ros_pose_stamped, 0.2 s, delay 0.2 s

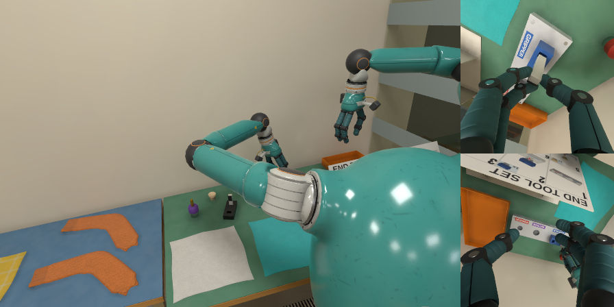R 374 -57 1134, 1 1 -100, -51 86 1, 52, tips 0 -35 145, 12 35 147, -12 34 146. L 506 154 940, -1 -30 -95, 81 55 -19, 4, tips 0 11 145, 12 -15 147, -12 -5 146. Base. Camera -438 358 1535, 89 -1 -46, -7 -99 -10
right_pose: {position: {x: 0.3736, y: -0.0570, z: 1.1343}, orientation: {x: -0.267, y: 0.964, z: 0.005, w: 0.004}}
right_gripper: {position: 0.0525}
right_thumb: {thumb_x: 0.0000, thumb_y: -0.0351, thumb_z: 0.1451}
right_index: {index_x: 0.0115, index_y: 0.0345, index_z: 0.1465}
right_middle: {middle_x: -0.0115, middle_y: 0.0345, middle_z: 0.1465}
left_pose: {position: {x: 0.5059, y: 0.1541, z: 0.9402}, orientation: {x: 0.453, y: 0.878, z: -0.139, w: 0.063}}
left_gripper: {position: 0.0036}
left_thumb: {thumb_x: 0.0000, thumb_y: 0.0108, thumb_z: 0.1453}
left_index: {index_x: 0.0115, index_y: -0.0145, index_z: 0.1474}
left_middle: {middle_x: -0.0115, middle_y: -0.0053, middle_z: 0.1456}
base: {forward: 0.0000, left: 0.0000, turn_left: 0.000}

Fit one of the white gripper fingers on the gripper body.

right_pose: {position: {x: 0.3737, y: -0.0570, z: 1.1342}, orientation: {x: -0.267, y: 0.964, z: 0.005, w: 0.004}}
right_gripper: {position: 0.0530}
right_thumb: {thumb_x: 0.0000, thumb_y: -0.0354, thumb_z: 0.1451}
right_index: {index_x: 0.0115, index_y: 0.0350, index_z: 0.1466}
right_middle: {middle_x: -0.0115, middle_y: 0.0340, middle_z: 0.1468}
left_pose: {position: {x: 0.5059, y: 0.1537, z: 0.9321}, orientation: {x: 0.453, y: 0.878, z: -0.139, w: 0.063}}
left_gripper: {position: 0.0000}
left_thumb: {thumb_x: 0.0000, thumb_y: -0.0006, thumb_z: 0.1404}
left_index: {index_x: 0.0115, index_y: 0.0005, index_z: 0.1414}
left_middle: {middle_x: -0.0115, middle_y: -0.0020, middle_z: 0.1443}
base: {forward: 0.0000, left: -0.0002, turn_left: 0.000}
